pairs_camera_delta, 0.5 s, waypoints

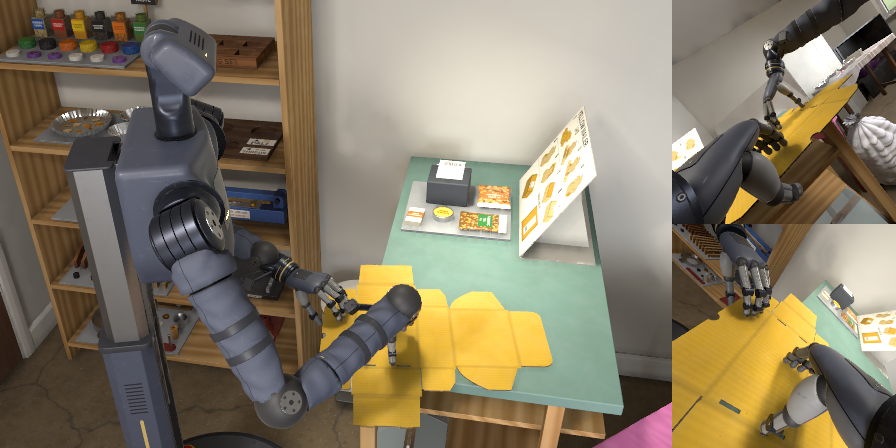R 124 263 1605, 2 85 53, 4 -53 85, 90, tips 16 -6 125, 21 99 125, 4 100 126, -12 99 122, -27 98 105. L -18 223 1724, 50 85 15, -66 27 70, 60, tips 15 -10 125, 21 -84 126, 4 -84 125, -12 -85 122, -27 -87 109. Base. Camera 1951, -2 -84 -54

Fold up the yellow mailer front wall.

R: position x=+0 y=+2 z=+1 grip=-1 thumb thumb_x=+0 thumb_y=+0 thumb_z=+0 index index_x=+0 index_y=+0 index_z=+0 middle middle_x=+0 middle_y=+0 middle_z=+0 ring ring_x=+0 ring_y=+0 ring_z=+0 little little_x=+0 little_y=+1 little_z=-1 | L: position x=+2 y=-1 z=+2 rotation rx=+0.2 ry=-0.2 rz=+0.1 grip=+1 thumb thumb_x=+1 thumb_y=+0 thumb_z=+0 index index_x=+0 index_y=+0 index_z=+0 middle middle_x=+0 middle_y=+0 middle_z=+0 ring ring_x=+0 ring_y=+0 ring_z=+0 | base forward=+0 left=+0 turn_left=+0.0
